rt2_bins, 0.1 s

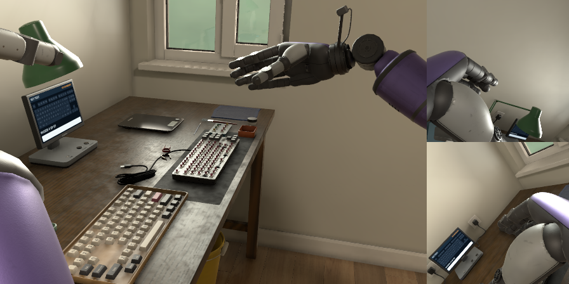R 545 -715 294, 82 47 -32, 49 -87 -3, 168, tips 26 -18 216, 37 182 218, 7 183 219, -22 184 213, -49 181 180. L 751 83 472, 12 -97 -19, -98 -9 -16, 168, tips 26 18 216, 37 -182 218, 7 -183 219, -22 -184 213, -49 -181 180. Camera 324 543 547, 23 -91 -34, -97 -25 3

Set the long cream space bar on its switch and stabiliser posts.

0 128 128 128 128 128 128 0 128 128 128 128 128 128 128 128 128 128 128 128 128 128 128 128 128 133 128 128 128 0 128 128 128 128 128 128 128 128 128 128 128 128 128 128 128
